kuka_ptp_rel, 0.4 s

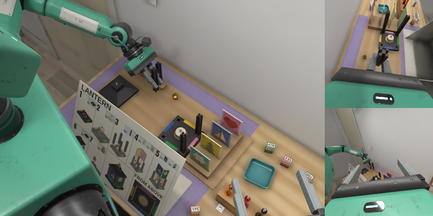R joints -3 44 43 133 -59 71 -30, 394 -328 472, 47 88 -7, 88 -47 1, 110. L joints 62 69 -89 118 -79 33 -44, 482 200 141, 18 -71 -68, -97 -25 0, 15. Torso joints 694. Camera 145 -396 1035, 28 47 -84, 82 -57 -5

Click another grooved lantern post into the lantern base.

R: PTP_REL {A1 -0.04, A2 -0.04, A3 0.09, A4 0.07, A5 0.03, A6 0.02, A7 0.02}
L: PTP_REL {A1 -0.16, A2 -11.70, A3 -1.73, A4 -1.08, A5 -19.54, A6 -1.92, A7 21.98}
L: GRIP(0.0)
